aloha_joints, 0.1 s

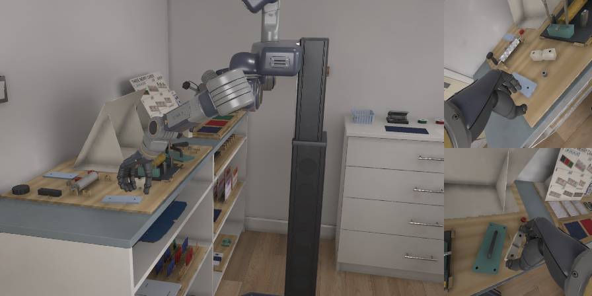R joints 79 92 -99 130 52 -72 104, 404 -269 123, 8 27 -96, 77 -63 -11, 48, tips 15 4 124, 15 89 125, 6 45 63, -10 43 56, -22 42 51. L joints 90 98 -117 121 68 -27 21, 386 300 65, 0 0 -100, -94 34 0, 37, tips 15 -21 124, 22 -73 125, 4 -73 125, -13 -73 121, -28 -75 110. Torso joints 588. Base. Camera -134 1541 569, 20 -94 -27, -98 -21 1
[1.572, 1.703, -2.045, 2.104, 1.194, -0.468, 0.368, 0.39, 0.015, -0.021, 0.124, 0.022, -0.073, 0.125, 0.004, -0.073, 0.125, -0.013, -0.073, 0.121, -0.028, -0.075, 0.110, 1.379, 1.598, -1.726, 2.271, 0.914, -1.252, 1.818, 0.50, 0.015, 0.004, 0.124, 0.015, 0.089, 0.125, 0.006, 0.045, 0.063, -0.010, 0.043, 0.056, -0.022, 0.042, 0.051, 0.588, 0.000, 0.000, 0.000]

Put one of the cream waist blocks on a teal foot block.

[1.572, 1.702, -2.046, 2.103, 1.193, -0.468, 0.368, 0.39, 0.015, -0.020, 0.124, 0.022, -0.073, 0.125, 0.004, -0.073, 0.125, -0.013, -0.073, 0.121, -0.028, -0.075, 0.110, 1.363, 1.605, -1.710, 2.270, 0.934, -1.252, 1.803, 0.35, 0.016, 0.028, 0.123, 0.017, 0.064, 0.123, 0.006, 0.045, 0.063, -0.011, 0.042, 0.056, -0.021, 0.041, 0.052, 0.588, 0.000, 0.000, 0.000]
